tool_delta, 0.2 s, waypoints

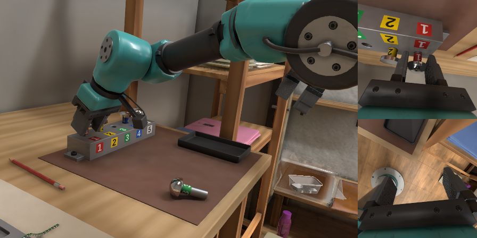R 304 128 765, -38 92 6, -13 -11 98, 94. L -184 214 656, -43 87 24, -50 0 -87, 35. Camera 281, 3 26 96, 99 -11 0

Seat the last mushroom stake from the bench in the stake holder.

R500500500 L501500501500500500497
